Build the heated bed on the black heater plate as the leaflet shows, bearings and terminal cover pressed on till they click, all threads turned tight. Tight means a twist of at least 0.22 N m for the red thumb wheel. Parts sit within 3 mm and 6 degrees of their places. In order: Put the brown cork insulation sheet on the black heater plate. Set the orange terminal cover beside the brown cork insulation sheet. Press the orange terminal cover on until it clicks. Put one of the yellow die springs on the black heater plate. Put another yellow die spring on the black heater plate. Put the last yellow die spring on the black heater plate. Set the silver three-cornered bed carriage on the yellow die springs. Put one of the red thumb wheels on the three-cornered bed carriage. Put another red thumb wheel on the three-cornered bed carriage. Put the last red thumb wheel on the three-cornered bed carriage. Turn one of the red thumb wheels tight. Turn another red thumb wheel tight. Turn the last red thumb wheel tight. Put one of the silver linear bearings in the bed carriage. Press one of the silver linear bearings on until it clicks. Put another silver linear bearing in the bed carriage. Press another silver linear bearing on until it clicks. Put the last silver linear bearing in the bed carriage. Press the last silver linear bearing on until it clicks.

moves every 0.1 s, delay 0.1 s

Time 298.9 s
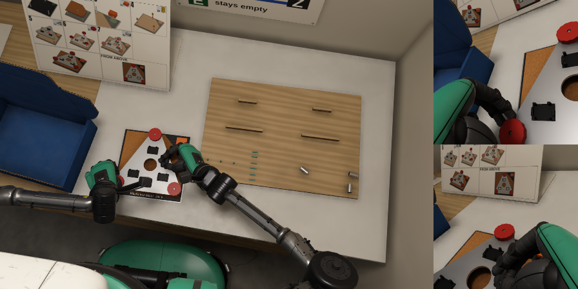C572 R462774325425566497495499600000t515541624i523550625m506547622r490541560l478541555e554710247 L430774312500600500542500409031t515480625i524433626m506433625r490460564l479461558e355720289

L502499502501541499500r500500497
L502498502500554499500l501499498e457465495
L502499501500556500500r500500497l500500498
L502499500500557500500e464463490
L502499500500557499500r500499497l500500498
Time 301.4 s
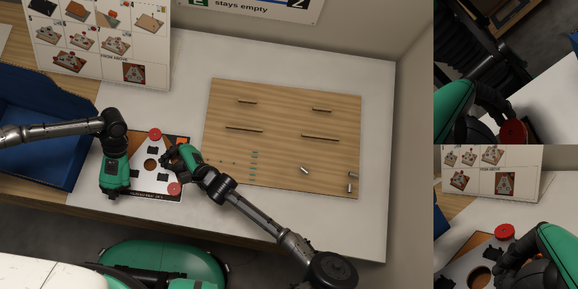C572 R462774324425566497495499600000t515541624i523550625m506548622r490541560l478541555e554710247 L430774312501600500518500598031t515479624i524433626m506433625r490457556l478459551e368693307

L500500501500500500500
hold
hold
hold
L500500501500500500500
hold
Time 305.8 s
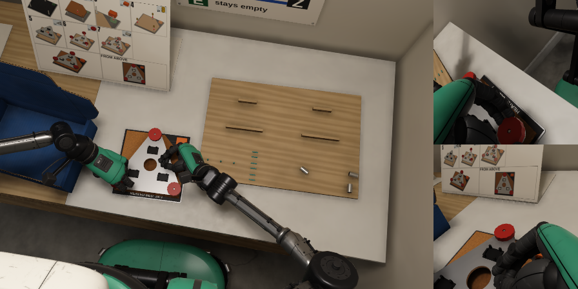C572 R461774325425566497495499600000t515541624i523550625m506547622r490541560l478541555e554710247 L430774312500600500414500551030t518476625i523431625m506432625r491460559l479460553e342693296

L500500500500525500500t498472490r499499499l500499498
L500500500499524500500
L500500500499524500500
L500500499500525500500t497472491r500499499e520499510
L500500499500525500500
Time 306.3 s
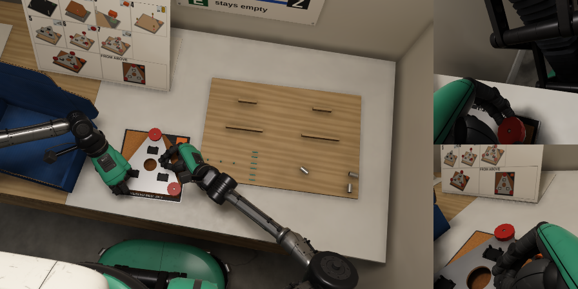C572 R461774325425566497495499600000t515541624i523550625m506547622r490541560l478541555e554710247 L430774312500600499445501583030t518476624i523431625m506432625r490459557l478458551e351695301

L500500500500525501500
L500500500500525501500
L499500500500525501500t495472490r500499499
L499500500500525500500e520497507
L499500500500525501500
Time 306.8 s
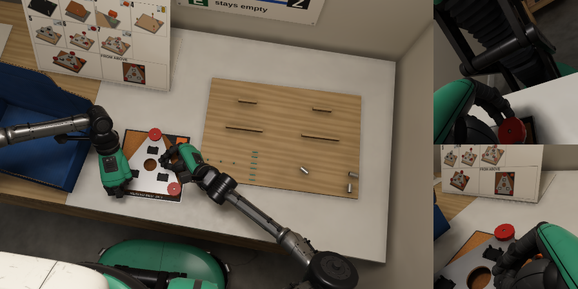C572 R461774325425566497495499600000t515541624i523550625m506547622r490541560l478541555e554710247 L430774312500600500487500599029t519476624i523431625m505433625r490458556l478458551e362695305

L498500500500525501500t493472490
L498500500500517501500
hold
L499500500500502500500
Lt492471490i499513497m501511496
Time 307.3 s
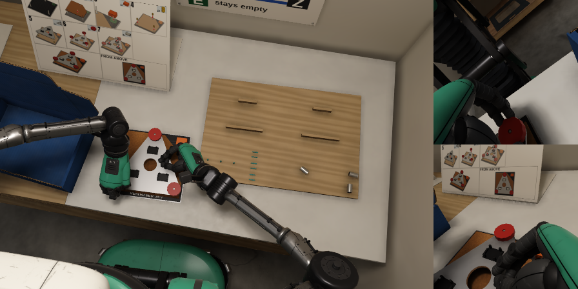C572 R461774325425566497495499600000t515541624i523550625m506547622r490541560l478541555e554710247 L430774312500600499519501598029t518476624i523432625m505433625r490457556l478458551e369694307

hold
L500500501500500500500
hold
L500500500t491471490
hold
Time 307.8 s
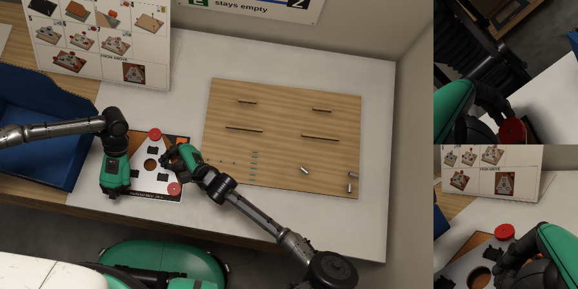C572 R461774325425566497495499600000t515541624i523550625m506547622r490541560l478541555e554710247 L430774312500600499519501598029t517476624i524432625m506433625r490457556l478458551e369694307

Lt494473491i499512497
Lt496487497i500506499m500506498
Lt501500500i499500500m499500500
Lt501501500i500499500m500499500
Lt500501500i500498500m500498500
Lt499501500i500497500m501497500
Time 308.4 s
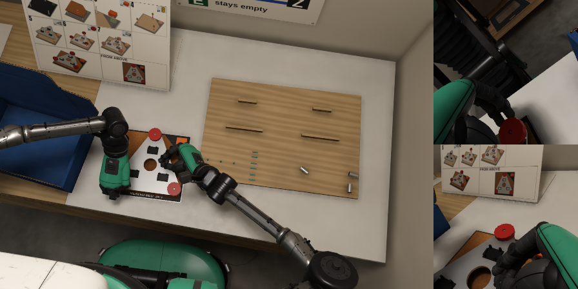C572 R461774325425566497495499600000t515541624i523550625m506547622r490541560l478541555e554710247 L430774312500600499519501598033t518479625i524430625m505432625r490457556l478458551e369694307

Lt499502500i500496500m500496500
Lt498503500i500496500m501494500r500501502l500501501
Lr500502506l500502505
Lt498501500r500501504l500501504
Lr500501507l501501506
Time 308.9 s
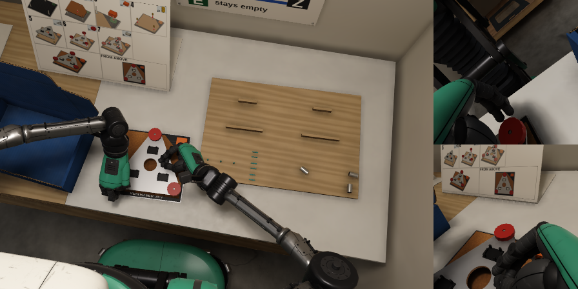C572 R461774325425566497495499600000t515541624i523550625m506548622r490541560l478541555e554710247 L430774312500600499519501598042t516482625i524426626m506425625r490459559l478460553e369694307

L500497501t499499500
L499492501500501501500r500501505l501501504
L499492501l500500502
L500496501
hold
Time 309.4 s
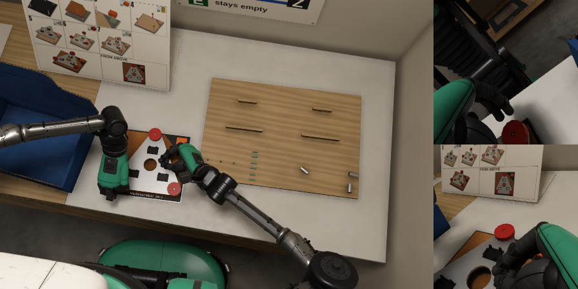C572 R462774325425566497495499600000t515541624i523550625m506548622r490541560l478541555e554710247 L430772312500600499520501598042t515482625i524425626m506425625r490460566l479461559e368693307

hold
R502505497r500500501 L503493501500496499500
R502498497t500500499i500501500m500506503r500500502l500499501 L506488500500492498500t500496500i500503500m500503500
R502492498t500495500i501506500m500509503r500499504l501498503 L509489499499488497500t500490500i500509500m500509500
R502486500499499500500t500492500i502511501m500510501r500499505l500499504 L511493498499484497500t500487500i500513500m500512500
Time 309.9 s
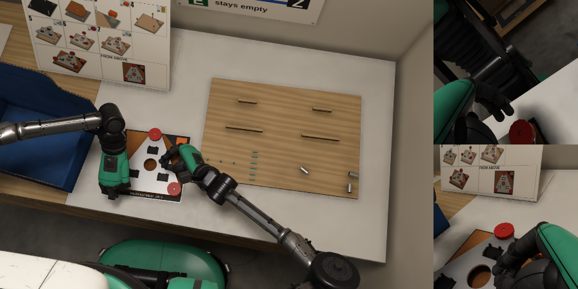C572 R462773324426567496496501600000t515541623i524551625m506551624r490541561l478540555e555709247 L432768312501600499512500599038t515480625i524427626m506426625r490460566l479461559e367692307

R505480502t500493501i500508500m500507501r500499503 L512494497499481496500t500487500i500513500m500512500
R512476503r500500502l500500502 L511495497499481496500t500497499i500502499m500502499e487499496
R521472505t500499500 L510496498499482495500t501488496i499506498m500506498r500500498l500500499
R528469508 L510496498500483495500t500496500i500504500m500505500r499500500l500500501
R522477506t500501500 L510496497500483495500t500498501i500503501m500504501
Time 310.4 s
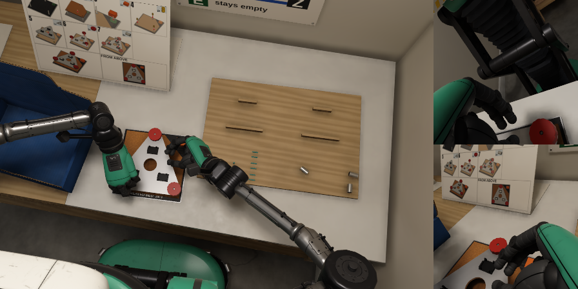C572 R469761326426567495495502600012t515533624i524559625m506560626r490540566l478539559e559699247 L438766311509600499479502598009t516463623i524440624m506439624r490460565l479461559e361692305

R509489503 L510496497500483495500t499501502i500502501m500502501r500500501l500500501
L509496498499482494500t501492497i499505498m500505498r500500499l501500499
R499500500 L509496498499482494500t500499500i500501500m500501500r501500500l501500500
L509495498500482493500t500502500e483499492
L508496497500482493500r500500501
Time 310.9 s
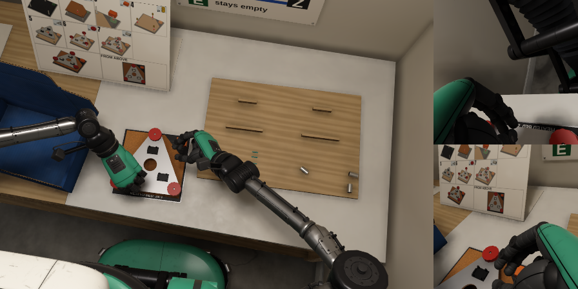C572 R473757327426567495494502600011t515534624i524560625m506560626r490540566l478539560e561691247 L443763309518598503449506586001t516460624i523445625m506444625r490460566l479461559e353694301

L508495497500482493500
L508496497500482493500
L507496497500482492500
L506496497500483492500
L505496497500483492500
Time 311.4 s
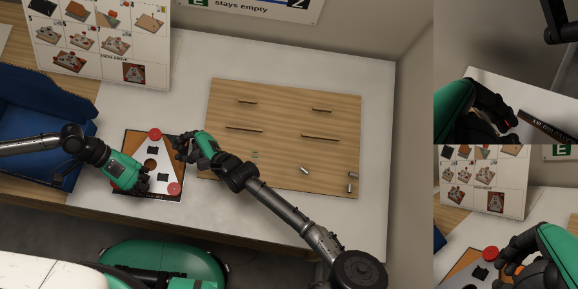C572 R473757327425566495494502600011t515534624i524560625m506560626r490540566l478539560e561691247 L448761308528595511425515565006t515464624i524443626m506443625r490460566l479461560e343694296

L505496497500483492500e485497490
L505496497501483491500
L504496498501483491500
L502497498500483491500
L501497498500484491500
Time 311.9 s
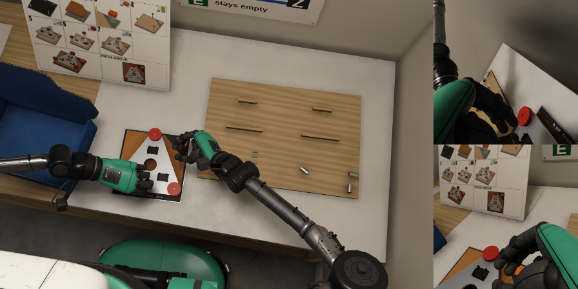C572 R473757327425566495494502600011t515534624i524560625m506560626r490540566l478539560e561692247 L451759308537590522412527538006t515464624i524443626m506443625r490460566l479461560e336694291

L502496496500485491500e488513484
L501495496499485490500e485532471
Re500497502 L499496497499484490500e485541461
L497497498500484490500
L496497499500485490500
